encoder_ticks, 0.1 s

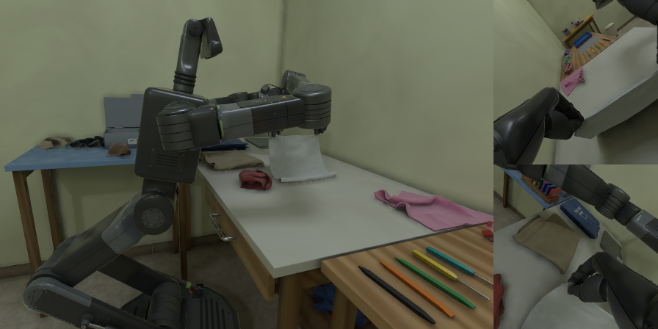R joints 111 3 -79 87 111 -67 -22, 396 169 972, 3 1 -100, -27 96 0, 0, tips 16 40 126, 22 54 126, 6 52 127, -11 43 120, -27 49 109. L joints 108 47 -84 67 130 -74 -56, 607 229 972, 6 -21 -98, -26 94 -22, 0, tips 14 -46 123, 22 -50 125, 4 -46 124, -13 -47 122, -28 -49 110. Torso joints 171. Base. Camera 105 -900 1139, 17 95 -26, 99 -17 4
3307,2088,1150,3034,3311,1287,1795,0,16,40,126,22,54,126,6,52,127,-11,43,120,-27,49,109,3280,2586,1093,2806,3532,1210,1410,0,14,-46,123,22,-50,125,4,-46,124,-13,-47,122,-28,-49,110,171,0,0,2048

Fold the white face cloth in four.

3300,2077,1144,3033,3301,1298,1801,0,20,77,107,19,34,117,5,38,120,-11,43,120,-27,49,109,3272,2594,1094,2808,3529,1207,1401,0,19,-73,108,19,-31,117,5,-40,120,-13,-47,122,-27,-49,110,171,0,0,2048
